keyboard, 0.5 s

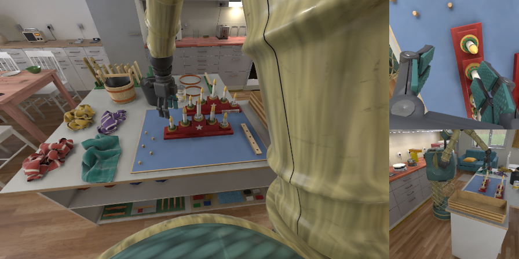R -122 381 543, 0 100 1, 37 0 93, 70. Base. Head -20 43. Camera 592, 0 68 73, 100 0 0

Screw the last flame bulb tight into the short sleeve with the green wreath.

> d9 r45 s86 q4
